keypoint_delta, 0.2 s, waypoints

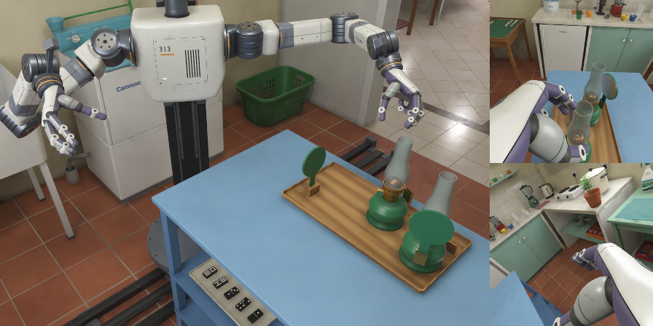R -357 530 847, 85 47 -25, -30 4 -95, 96, tips 15 -12 123, 21 106 124, 4 106 125, -13 107 122, -28 104 102. L 403 598 1008, -33 78 -54, -84 2 54, 52, tips 15 -13 124, 24 -80 125, 6 -81 125, -10 -41 66, -21 -39 59. Base. Camera 1729, 0 59 81, 100 0 0

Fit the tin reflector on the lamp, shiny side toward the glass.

R500500500 L469509535488499514489499499t500500500i500499500m500500500r500500500l500500500 B500500500
